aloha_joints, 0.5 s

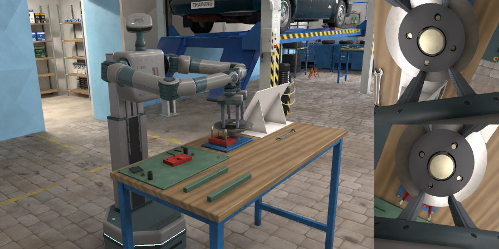R joints 81 1 -81 73 -104 97 138, 654 87 103, 4 -3 -100, 92 38 3, 62. L joints 80 41 -81 106 81 -97 -2, 594 227 102, 1 6 -100, -92 -40 -3, 62. Torso joints 742. Base. Camera 1704 -1426 621, -65 72 -27, 75 66 -3
[1.398, 0.720, -1.421, 1.858, 1.412, -1.694, -0.038, 0.48, 1.414, 0.015, -1.407, 1.274, -1.822, 1.688, 2.407, 0.48, 0.742, 0.000, 0.000, 0.000]

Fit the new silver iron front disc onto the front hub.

[1.376, 0.713, -1.411, 1.861, 1.393, -1.642, -0.035, 0.47, 1.391, 0.008, -1.398, 1.284, -1.817, 1.649, 2.409, 0.47, 0.742, 0.000, 0.000, 0.000]
